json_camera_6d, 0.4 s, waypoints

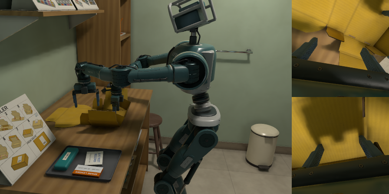R -189 96 1601, -5 94 34, 9 -33 94, 90. L -326 41 1401, 3 93 36, 99 -6 9, 110. Base. Camera 649, 2 -94 -34
{"right": {"position": [-0.189, 0.096, 1.601], "rotation": [-0.995, -0.073, 0.067, 0.088, -0.335, 0.938], "gripper": 0.090}, "left": {"position": [-0.326, 0.041, 1.401], "rotation": [-0.103, -0.353, 0.930, 0.994, -0.062, 0.086], "gripper": 0.110}, "base": [0.000, 0.000, 0.000]}

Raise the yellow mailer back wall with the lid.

{"right": {"position": [-0.189, 0.108, 1.607], "rotation": [-0.995, -0.074, 0.066, 0.088, -0.347, 0.934], "gripper": 0.090}, "left": {"position": [-0.338, 0.105, 1.422], "rotation": [0.094, -0.339, 0.936, 0.995, 0.019, -0.094], "gripper": 0.110}, "base": [-0.001, 0.000, 0.000]}
